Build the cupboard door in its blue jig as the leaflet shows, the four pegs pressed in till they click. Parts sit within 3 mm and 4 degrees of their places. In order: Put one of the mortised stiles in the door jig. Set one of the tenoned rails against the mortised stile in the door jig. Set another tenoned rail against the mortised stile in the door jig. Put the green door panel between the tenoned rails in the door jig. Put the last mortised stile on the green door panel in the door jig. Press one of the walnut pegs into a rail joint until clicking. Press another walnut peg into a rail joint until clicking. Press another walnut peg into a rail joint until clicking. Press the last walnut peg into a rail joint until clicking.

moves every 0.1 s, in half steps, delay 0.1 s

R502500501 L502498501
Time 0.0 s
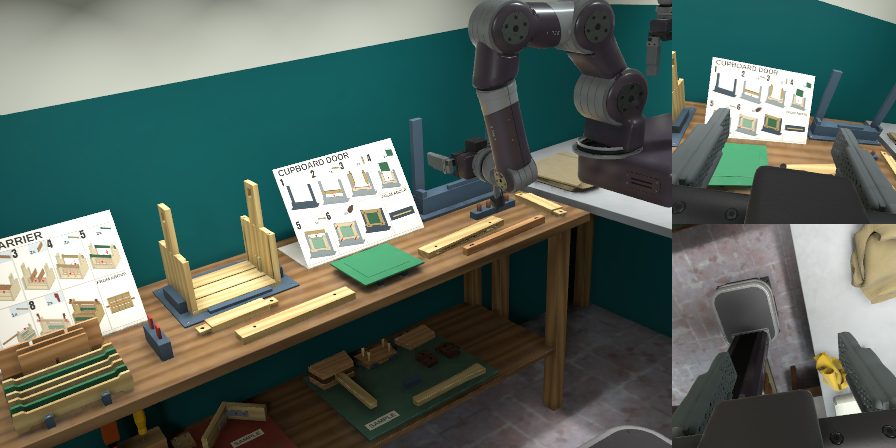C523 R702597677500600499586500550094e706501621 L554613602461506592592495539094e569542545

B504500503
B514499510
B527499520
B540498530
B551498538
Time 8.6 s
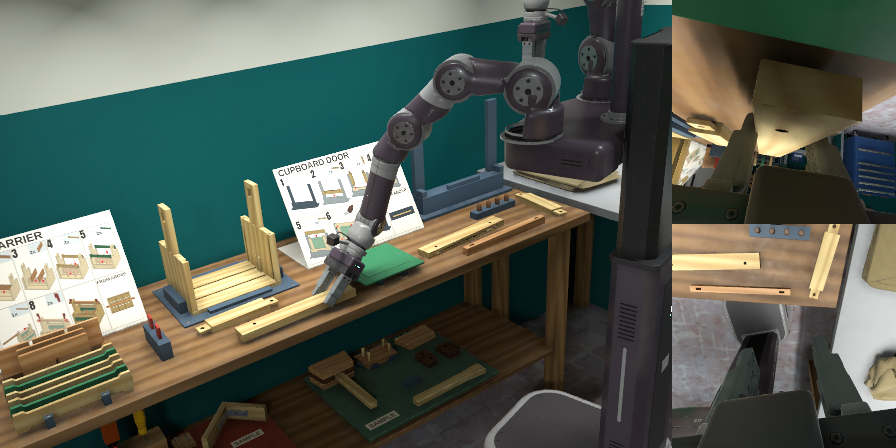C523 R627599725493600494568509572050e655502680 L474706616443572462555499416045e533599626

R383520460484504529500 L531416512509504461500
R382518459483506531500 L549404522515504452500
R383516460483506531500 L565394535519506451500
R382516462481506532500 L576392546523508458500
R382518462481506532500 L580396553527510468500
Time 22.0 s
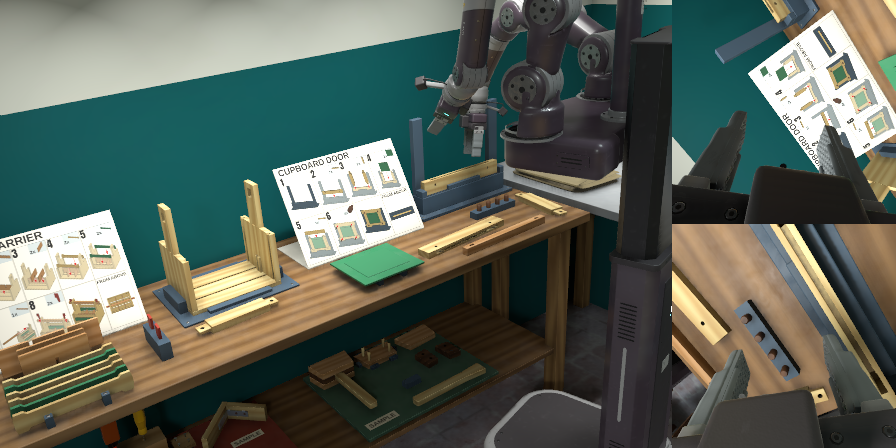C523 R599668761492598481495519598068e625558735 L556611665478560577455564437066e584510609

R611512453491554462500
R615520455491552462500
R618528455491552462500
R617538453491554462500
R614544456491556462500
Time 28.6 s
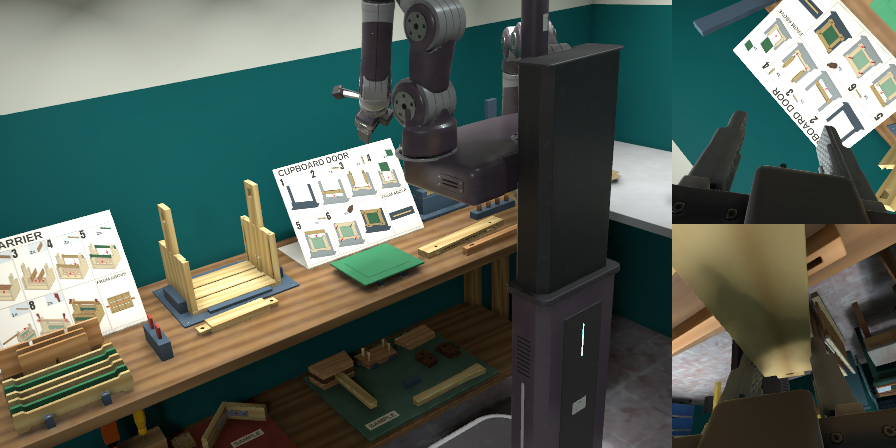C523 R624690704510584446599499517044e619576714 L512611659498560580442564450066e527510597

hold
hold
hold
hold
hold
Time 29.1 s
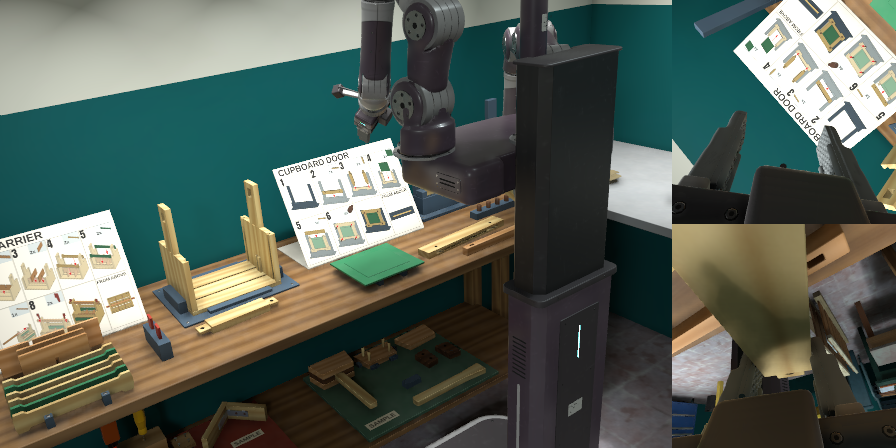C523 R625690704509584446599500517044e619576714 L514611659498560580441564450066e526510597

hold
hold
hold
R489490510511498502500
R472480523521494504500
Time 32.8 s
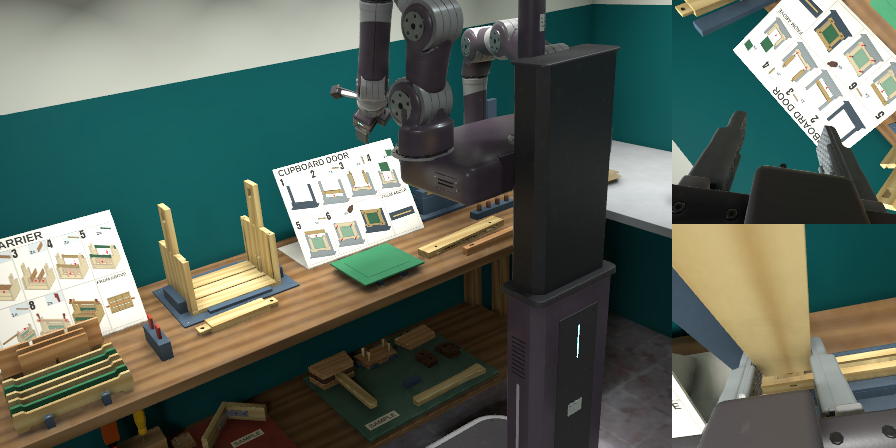C523 R561673759454555570584502555044e592574709 L513611659498560580441564450066e527510596

R500506500
R501506498
hold
hold
hold
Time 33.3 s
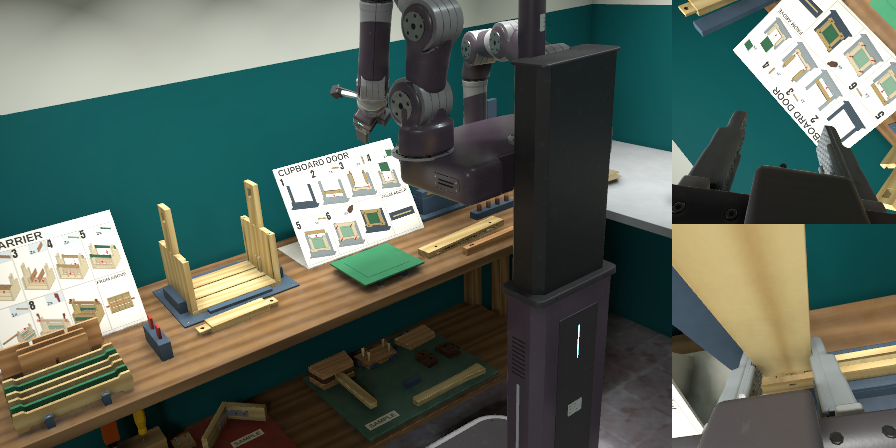C523 R561675759454555570584501555044e592575709 L513611659498560580441564450066e527510596

hold
R499500497
R499506497
R501512498
R501516498
R501518498
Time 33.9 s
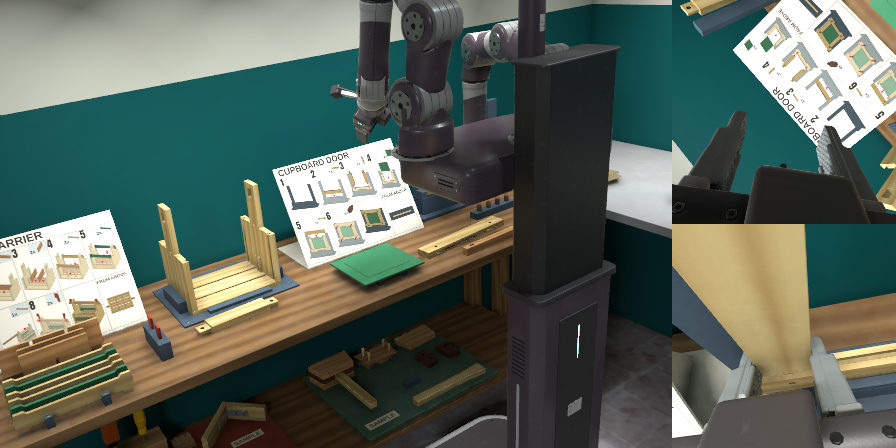C523 R561678759454555570584501555044e592578710 L513611659498560580441564450066e527510596

R501518498
R501512498
R501506498
R501504498
hold
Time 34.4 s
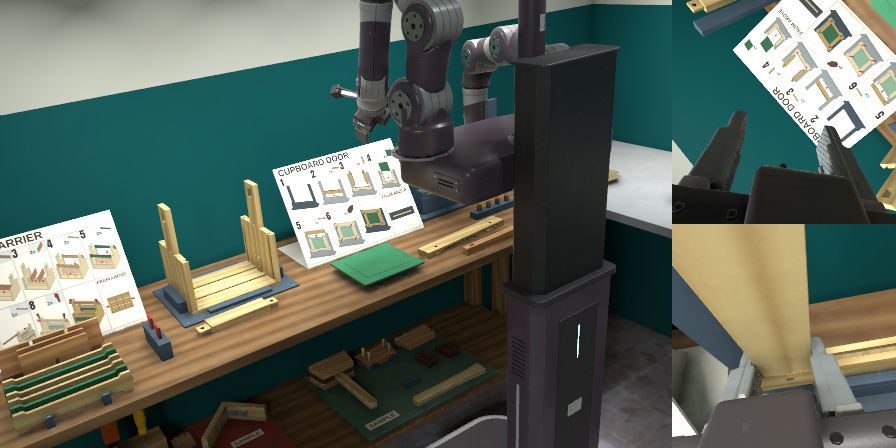C523 R561681759454554570584501555044e592581710 L513611659498560580441564450066e526510596

hold
R501502498498500499518
R501500498
hold
hold
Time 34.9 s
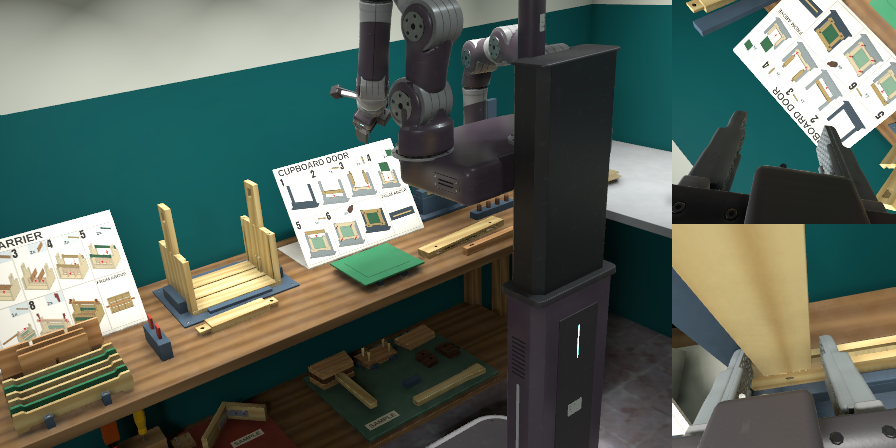C523 R561681759454555570584501555062e592581710 L513611659498560580441564450066e527510596

hold
R505494491 L488510488496494495488
R510492483 L470524480489484491500
R517490473 L446544462479472485500
R522488464 L425560447470464480500
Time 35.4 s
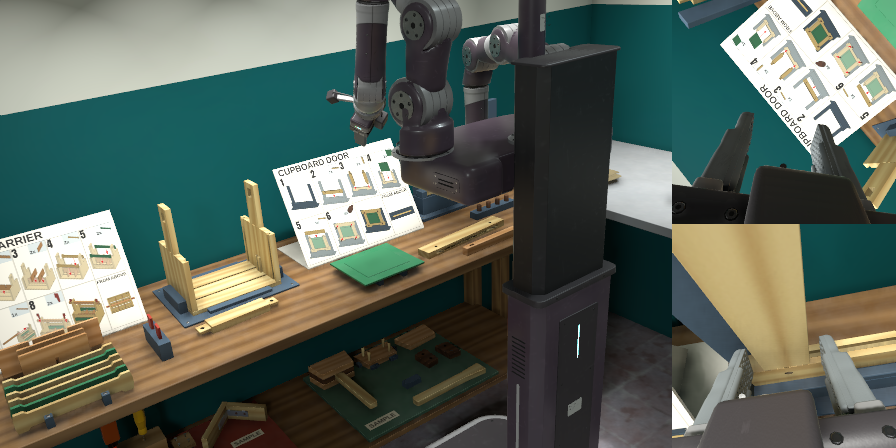C523 R563680756454555570584501555062e593579710 L507616655494567574451563439054e523511598

R524486461 L411570434464460478500
R522488460 L405572425459460479500
R519490469 L401568421457462483500
R514492478 L399562420454464486500
L397558419454468491500
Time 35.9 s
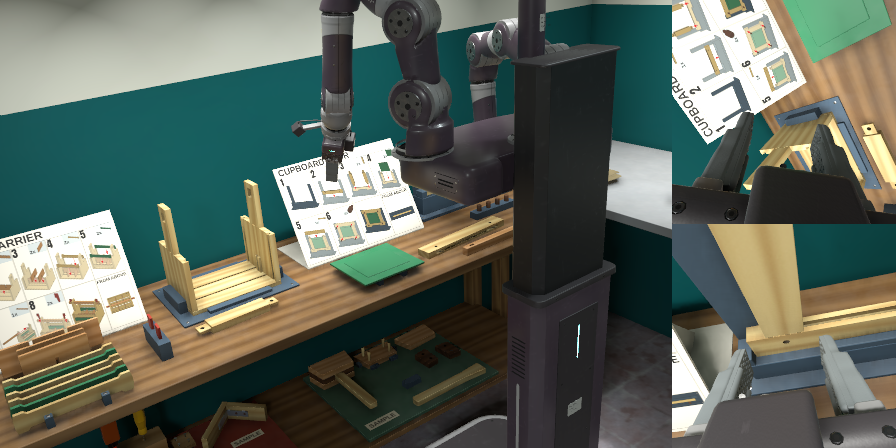C523 R569677748454555570584501555062e596576709 L483634637488589543487542410054e504516603

L396554417452470494500
L395552419452474499500
L393552423453476504500
L390552430456478511500
L390554435458480514500
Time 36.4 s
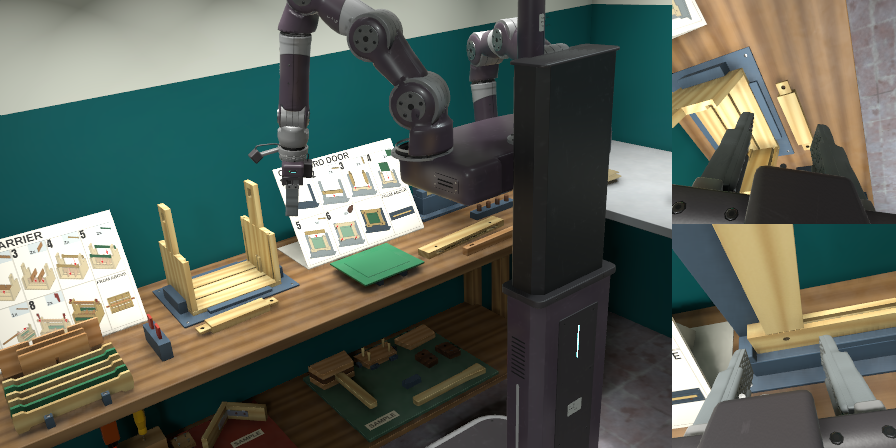C523 R568677748454555570584501555062e596576709 L453652616484599498511499401054e483527608

L392560443464480520500
L394566451468480525500
L397574461474480531500
L402582468479480534500
L408588479487478541500
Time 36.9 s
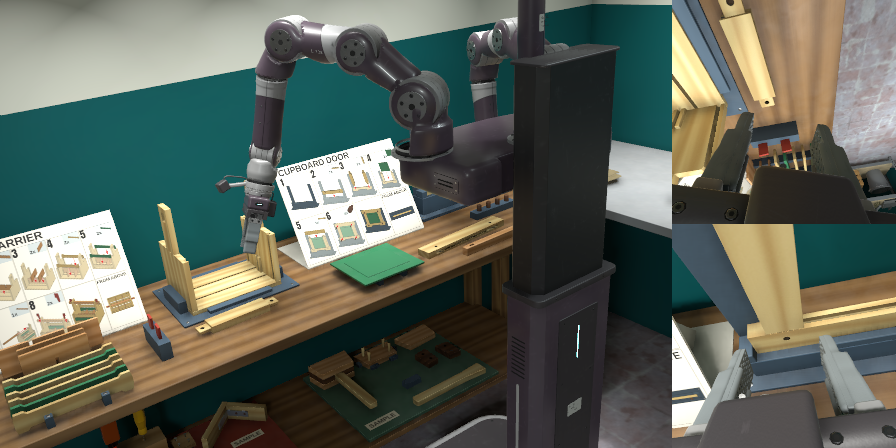C523 R569677748454555570584501555062e596576709 L429670606468591472529481406054e470553611

L416592484493476545500
L429594489499474548500
L443588493503474549500
L463566499505478541500
L481540500506486529500
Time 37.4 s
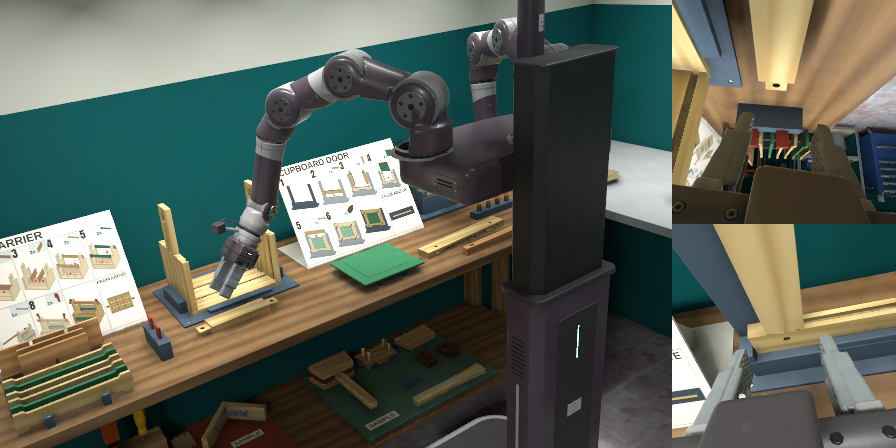C523 R568677748454555570584501555062e596576709 L412693603446574460555495417054e469587614

L492518502504494516500
L499506502
hold
hold
hold
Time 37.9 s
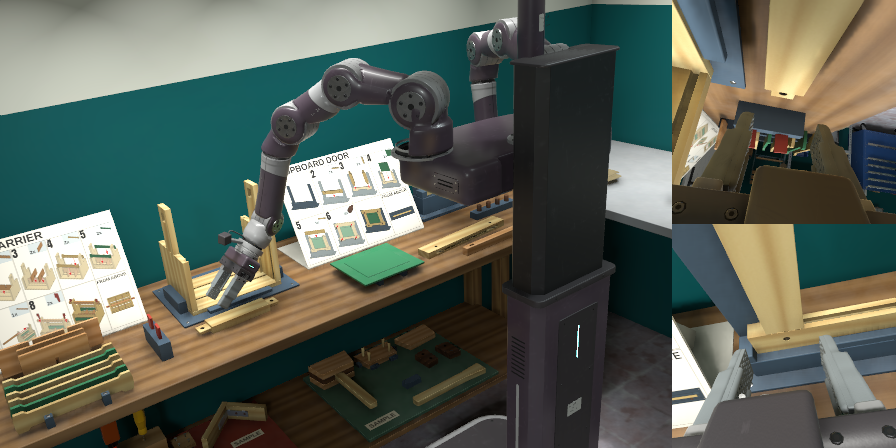C523 R568677748454555570584501555062e596576709 L411696603442571460557500418054e470592614

hold
hold
R504500500 L502496501
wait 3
L500508500
L500522500
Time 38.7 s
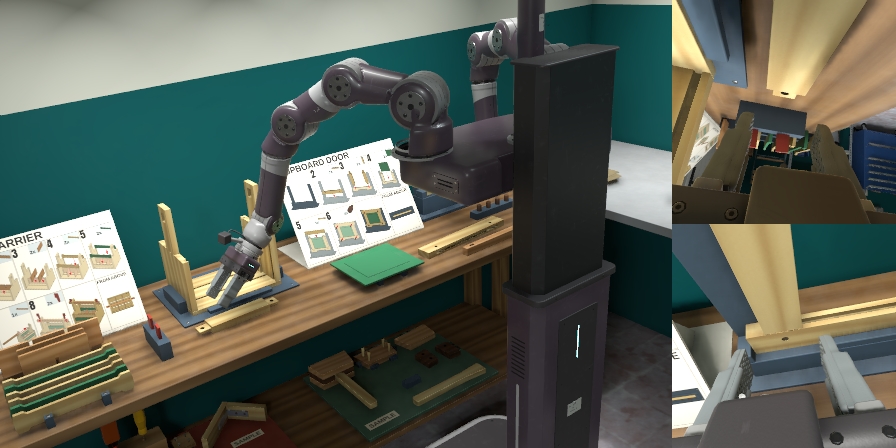C523 R569677748454555570584501555062e596577709 L410696603442571460557500418054e470593614

L498536499
L498546496
L494546494500502500500
L494542494
L496530495
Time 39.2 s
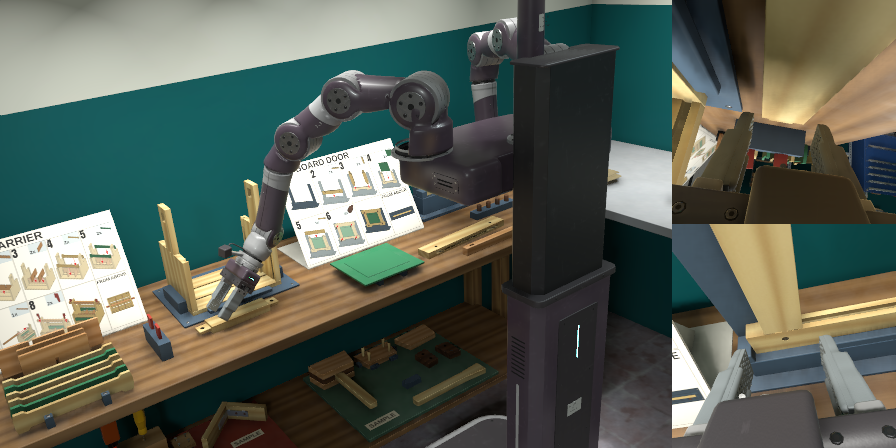C523 R569677748454555570584501555062e596577709 L409707603442571460557500418054e471605613

L498518496
L499506497
hold
hold
L503498499500500500460
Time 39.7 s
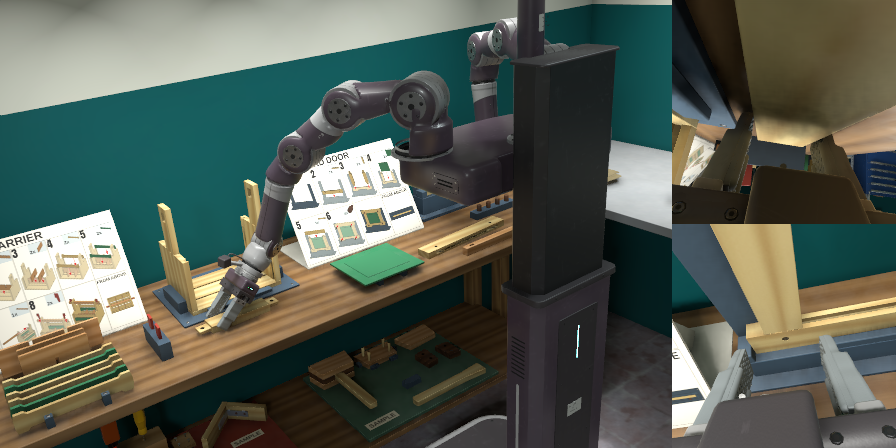C523 R569677748454555570584501555062e596577709 L408710602442571460557500418054e471608612

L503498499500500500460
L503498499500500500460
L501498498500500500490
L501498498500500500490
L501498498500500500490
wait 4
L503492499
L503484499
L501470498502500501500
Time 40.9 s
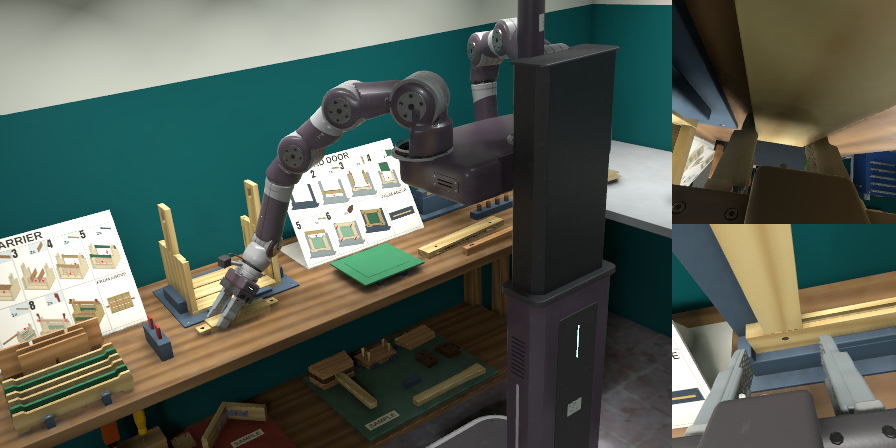C523 R569677748454555570584501555062e596577709 L408710602442571460557500418045e471607612

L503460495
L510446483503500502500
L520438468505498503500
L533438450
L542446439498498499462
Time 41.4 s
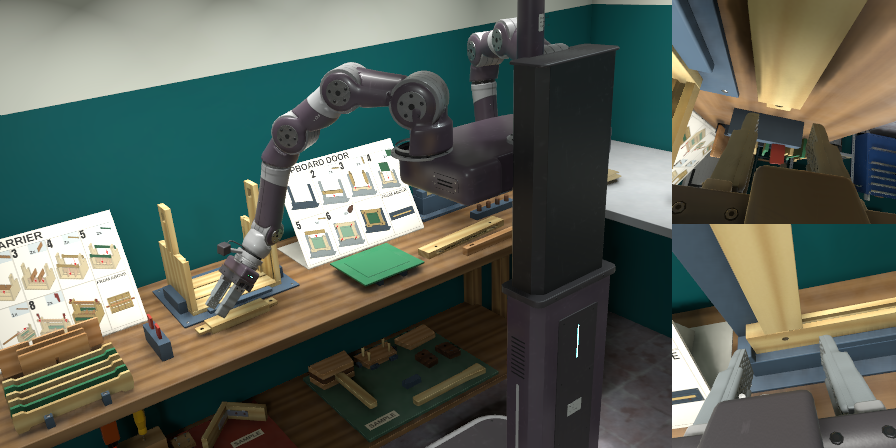C523 R569677748454555570584501555062e596577709 L411697598441571462557504418035e470590609

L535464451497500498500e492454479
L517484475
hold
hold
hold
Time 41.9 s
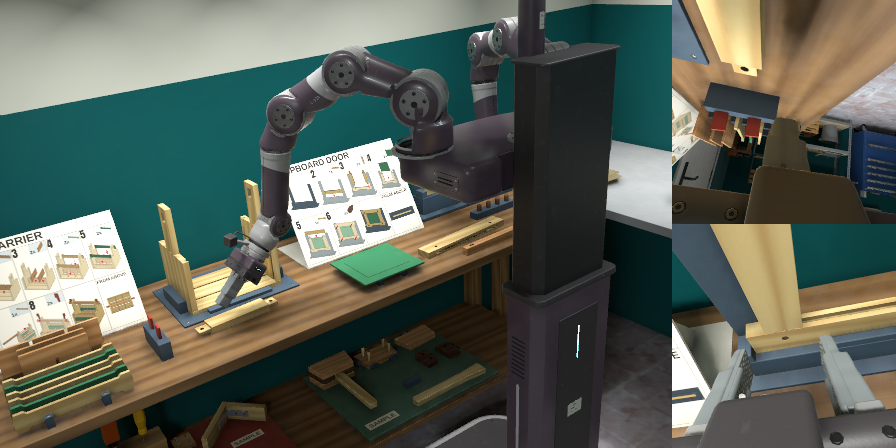C523 R569677748454555570584501555062e596577709 L416692590441571461557502418000e469584606

hold
L504504512503498499540
L501512529504496498540
L491518549501498498540
L483518558498498499524
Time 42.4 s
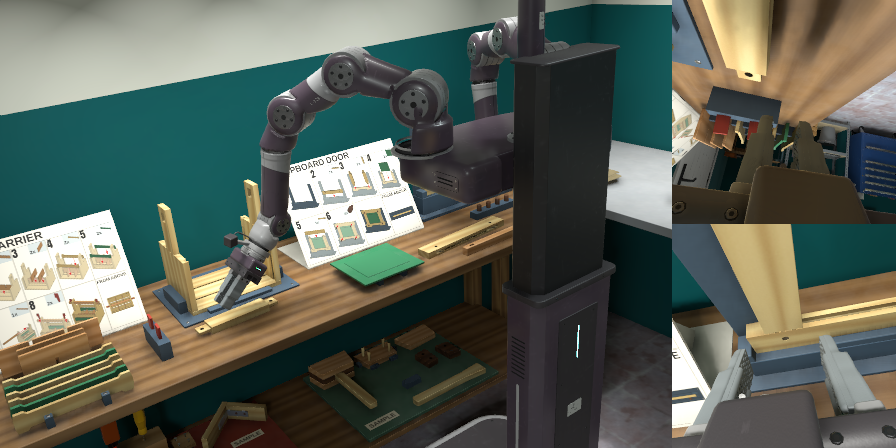C523 R569677748454555570584501555062e596577709 L416694596443572461558502419046e469587610

L480510549497500501500
L478502531496500500500
L487498513
L498498503499500502500
L501498498
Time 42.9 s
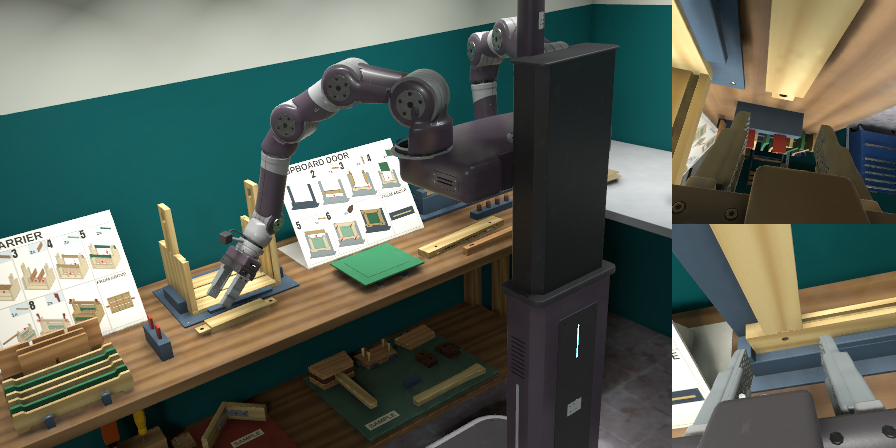C523 R569677748454555570584501555062e596577709 L411696604443571459559500419060e470592615

hold
hold
hold
L499508497
L498520496
L495536492500502500500
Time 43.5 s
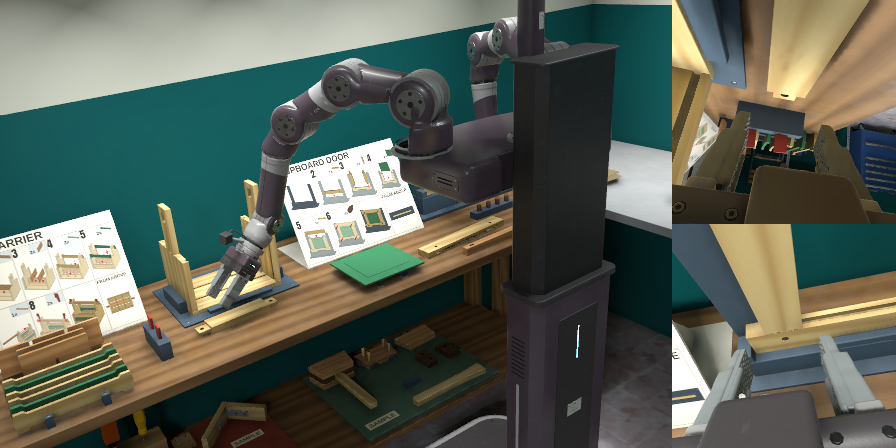C523 R569677748454555570584501555062e596577709 L411697603443571459559500419060e470594615

L491546492
L491548492
L493542493
L496530495
L498518496
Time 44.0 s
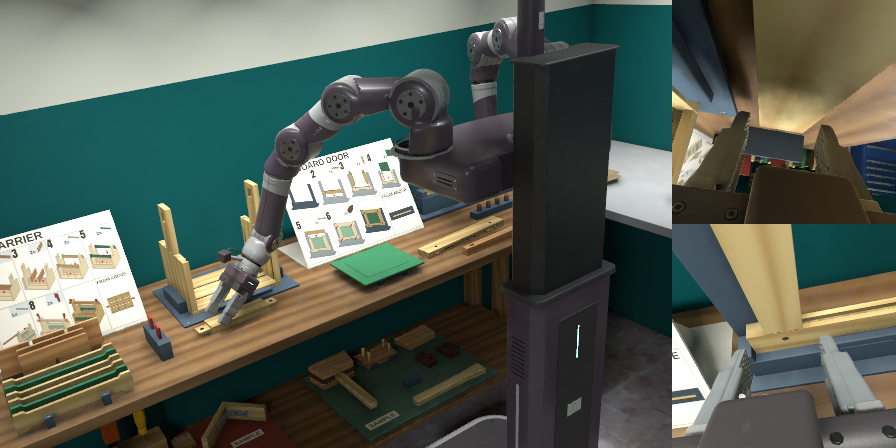C523 R569677748454555570584501555062e596577709 L408710602442571459558500419060e471607612

hold
L500500500500500500500
hold
L503498499500500500460
L504498498500500500460
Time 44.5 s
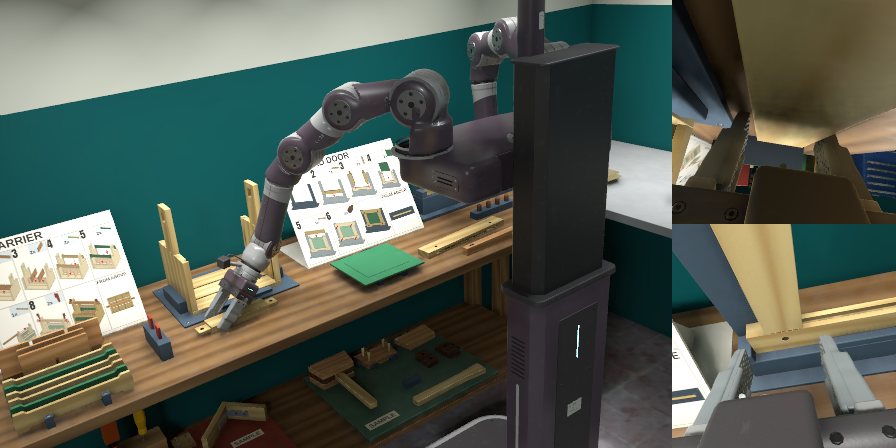C523 R569677748454555570584501555062e596577709 L408711602442571459558500418060e471609612

L501498498500500500460
L501498498500500500490
L501498498500500500490
L501498498502500501490
hold
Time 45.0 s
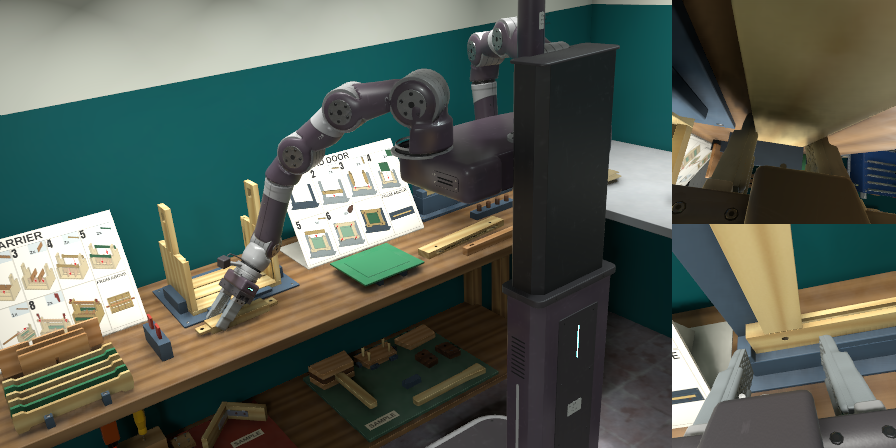C523 R569677748454555570584501555062e596577709 L408711601442571459558500418045e471609612

hold
hold
hold
L503492499
L503484499
L501470498
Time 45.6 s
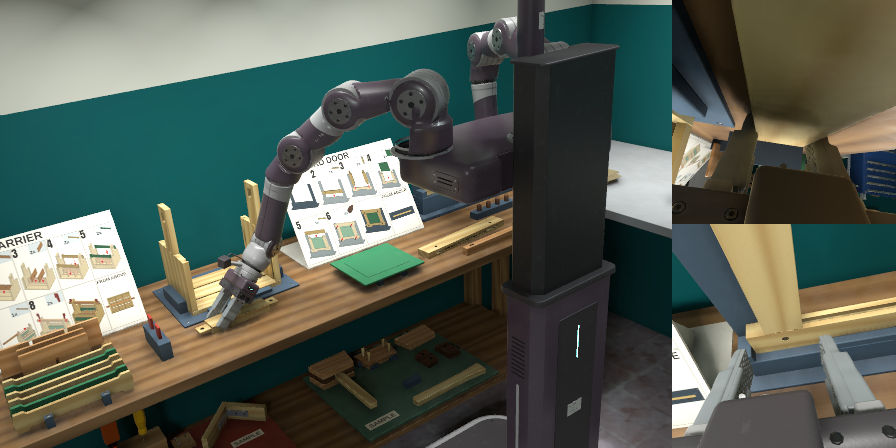C523 R569677748454555570584501555062e596577709 L408709602442571459558500418045e471607612

L503460495
L509446482503500502500
L520438468507498504500
L533438450503498502500
L542444439498500499500
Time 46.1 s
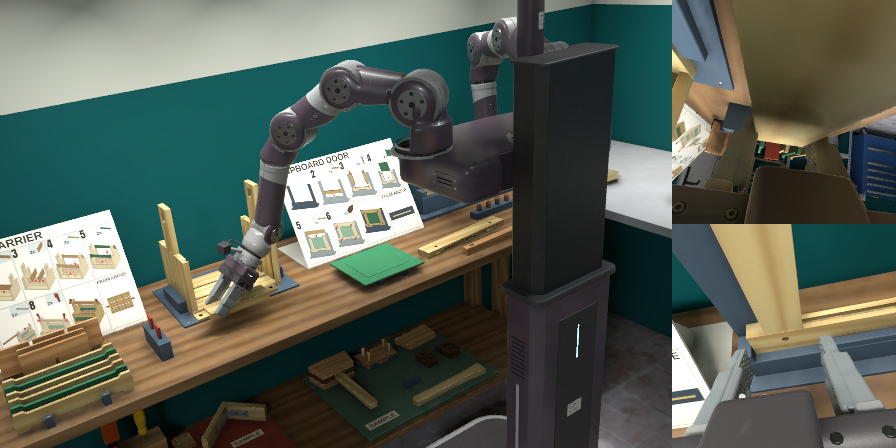C523 R569677748454555570584501555062e596577709 L412696595441571461558504419045e469591609

L538460446495500497500
L528476461495500497500
L515490479
hold
hold
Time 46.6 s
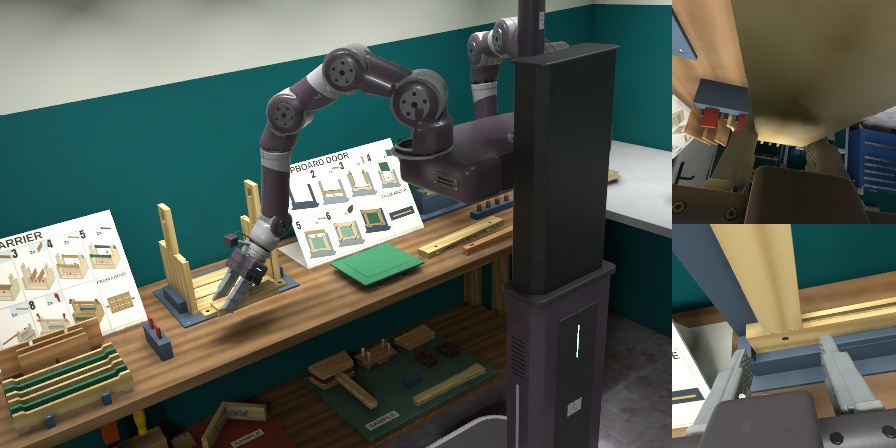C523 R569677748454555570584501555062e596577709 L418691587442571460558500418045e469583604

L503496499
hold
B500499500
B498492497
B494480491
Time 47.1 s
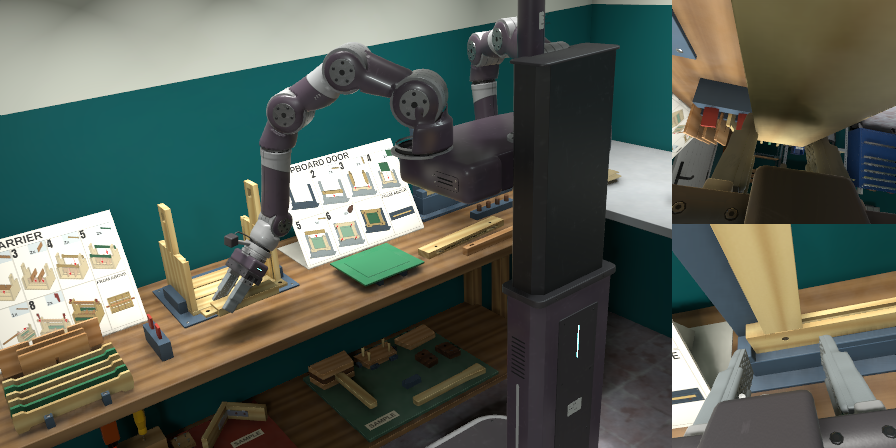C523 R570677748454555570584501555062e597577710 L418691587442571460557500418045e470583605

B489465484
B486453479
B483445476
B482442475
B482444475
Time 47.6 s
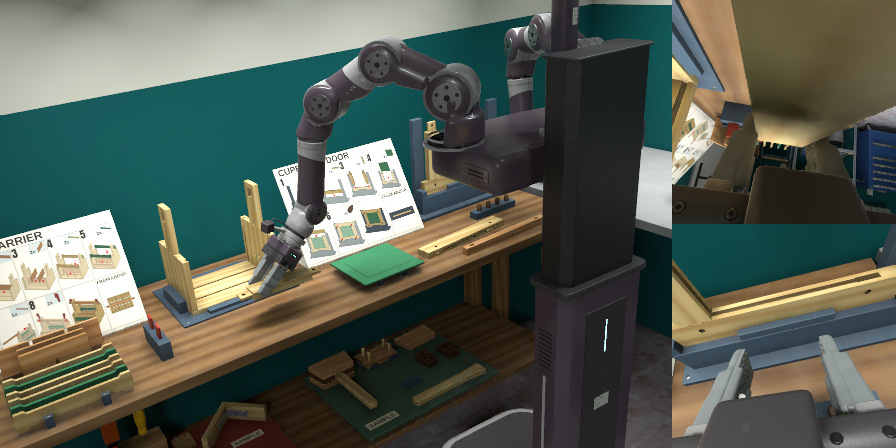C523 R607677756459555573588501548062e631577715 L444690607439571464551500414045e496583620

B485450478
B488460482
B492473488
B496487494
B501491496
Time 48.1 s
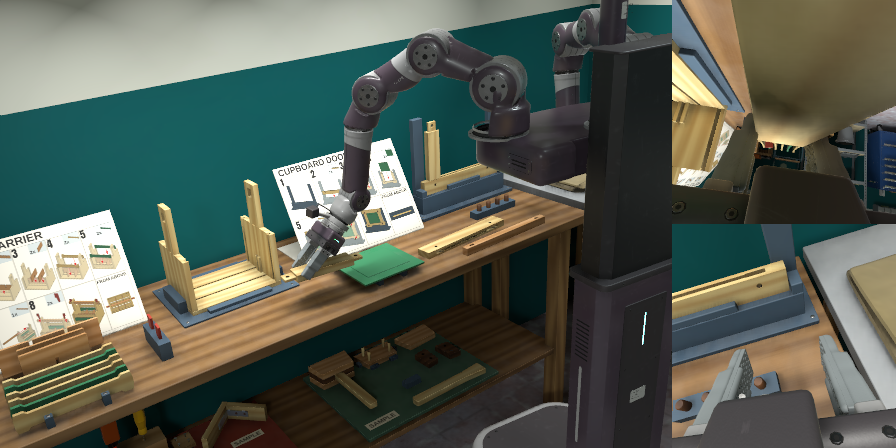C523 R634677759463555575590501543062e655577718 L463690620437570467546501411045e515583630

B506482492
B511467485
B514454480
L516486509 B516446476
B516442474
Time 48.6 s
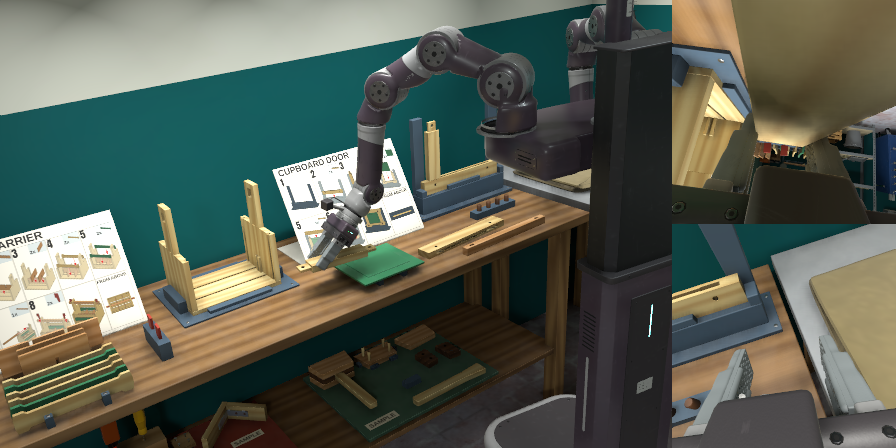C523 R656677772468555577593501538062e676577729 L477690642435571471541500409045e531583650

B516443475
B514450478
B512460482
B508473487
B504487494
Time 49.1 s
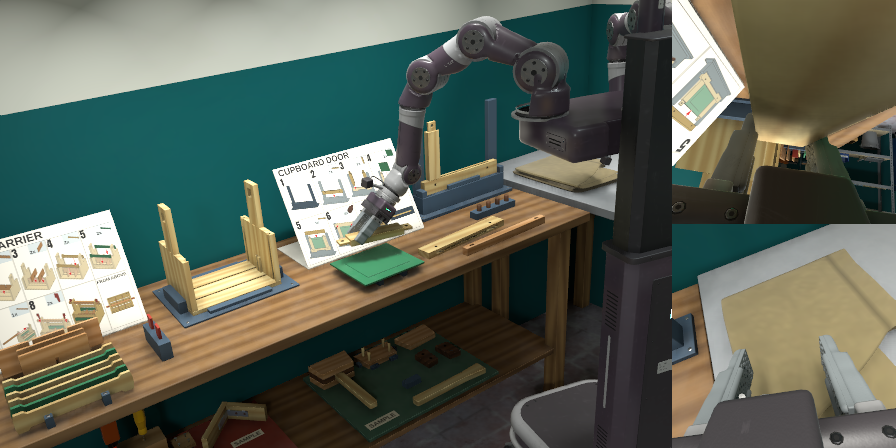C523 R688677785473555579595501531062e703576741 L499690669433570476534500406045e553583672

hold
hold
hold
hold
hold
